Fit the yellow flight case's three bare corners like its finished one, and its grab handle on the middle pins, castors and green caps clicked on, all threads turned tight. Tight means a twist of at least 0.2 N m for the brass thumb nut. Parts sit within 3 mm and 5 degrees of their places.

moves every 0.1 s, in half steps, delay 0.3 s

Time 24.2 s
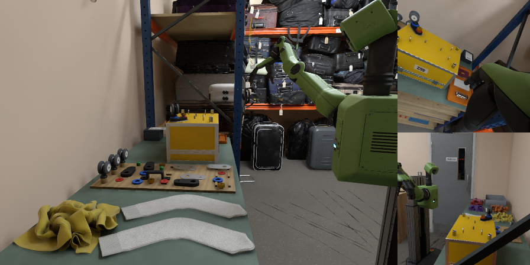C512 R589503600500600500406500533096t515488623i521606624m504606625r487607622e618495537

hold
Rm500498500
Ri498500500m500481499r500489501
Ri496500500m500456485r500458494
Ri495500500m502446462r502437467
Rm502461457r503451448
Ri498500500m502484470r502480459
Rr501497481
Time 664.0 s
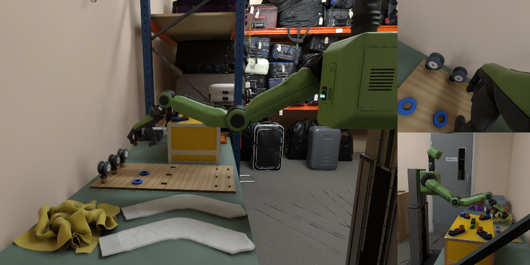C512 R442568494500600500403500524032t516514608i516579609m506543574r490540566e537537481

hold
hold
R500516500
R500536500
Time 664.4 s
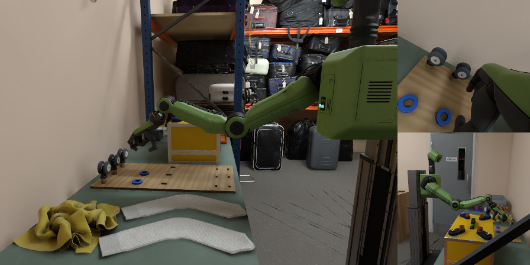C512 R442573494500600500403500524032t516514608i516579609m506543574r490540566e536543481

R500554500
R500562498
R500548498
R500526500
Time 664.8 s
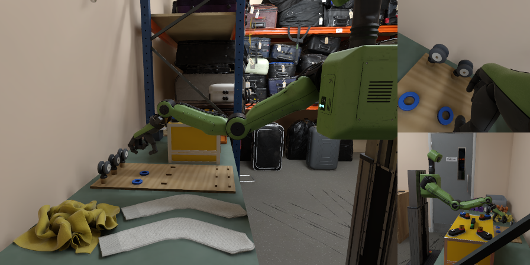C512 R442577494500600500403500524032t516514608i516579609m506543574r490540566e537544481

R500510500
hold
hold
hold
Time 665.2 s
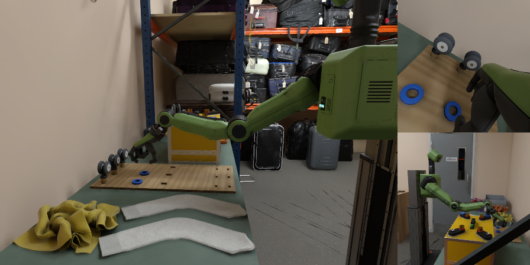C512 R442586494500600500403500524032t516514608i516579609m506543574r490540566e538546481

hold
R500508500
R500520500
R500534498
R500542498500498500500
R500540500
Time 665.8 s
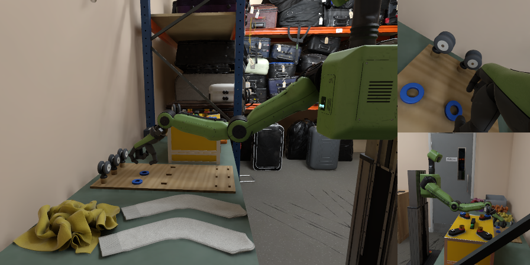C512 R442588494500600500403500524032t516514608i516579609m506543574r490540566e538547481

R500532500
R500522500
R500512500
hold
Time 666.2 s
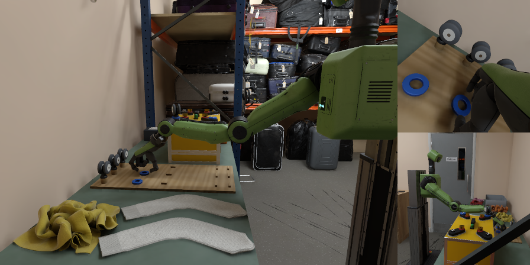C512 R442596494500600500403500523032t516514608i516579609m506543574r490540566e539547481

hold
Ri500501500
hold
Rt500501501
Ri499501501
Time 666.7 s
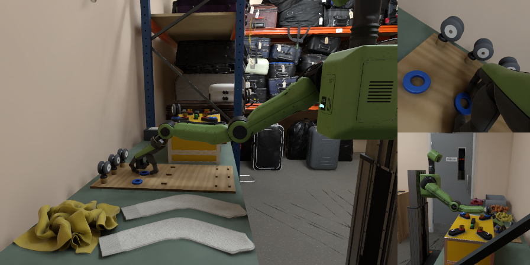C512 R442597494500600500403500523032t515514608i515579609m506543574r490540566e539547481

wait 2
R500506500t501504498i501496498
Rt501505498
Ri501496499
Rt501505499i501495500
hold
Rt500503500i500495500
Rt500501500i500498500
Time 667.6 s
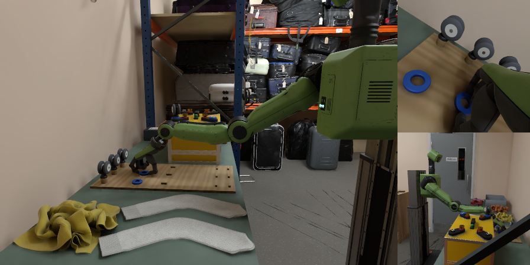C512 R442598494500600500403500523026t516518607i516576607m506543574r490540566e539547481

Rt500499500
Rt500502499i501496499m500500497r500500498
Rt500504499i501494498r500500497
Rm500500497r500500497
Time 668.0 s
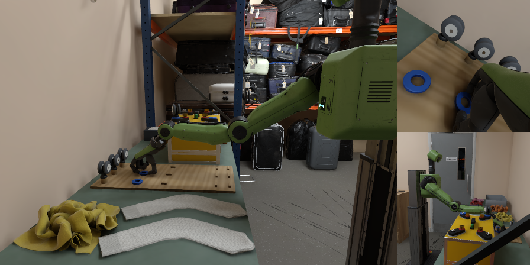C512 R442598494500600500403500523022t517521606i517572607m506543574r490540566e539547481

R500498500t501506499i501494499m500500497r500500497
R500492500m500500497r500500497
R500482500t501507498m500500497r500500497
R500472500m500500497r500501497
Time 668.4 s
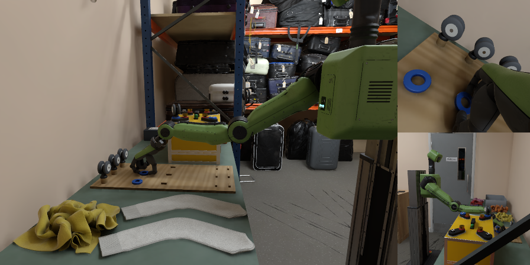C512 R442598494500600500403500523020t517521606i517570607m506544571r490540562e539547481

R500460500
R500454500i500494498m500500497r500501498
R500462500
R500476500500502500500
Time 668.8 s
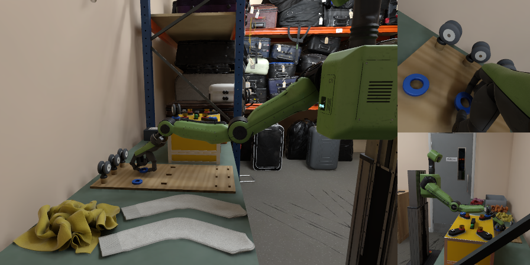C512 R442594494500600500403500523020t517522606i517571608m506544567r490541558e539548481

R500488500m500501498r500501499
R500496500500500500500
hold
hold
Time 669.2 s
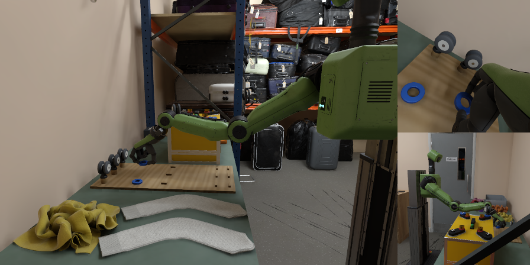C512 R442587494500600500403500524019t517523606i517571607m506544564r490542557e539547481

hold
R498486500
R498468500
R500440500
R502416500
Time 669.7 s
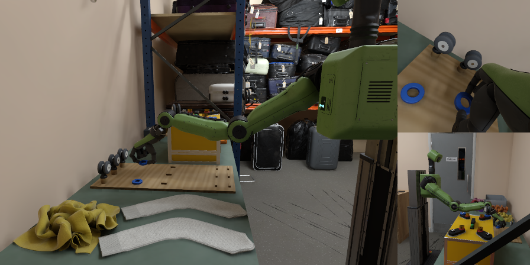C512 R442586494500600500403500524020t517523606i517571607m506545563r490543556e539547481

R500398500
R500394500
R500394500
R500394500
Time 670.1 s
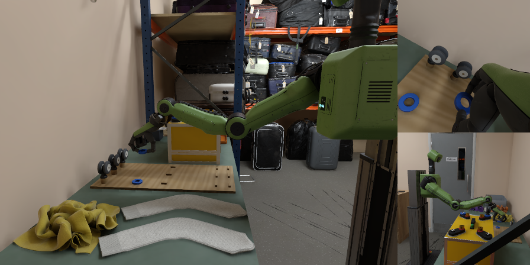C512 R442572494500600500403500524020t517523606i517571607m506545563r490543556e537544481

R500392500
R500394500
R500394500
R500396500498500500500
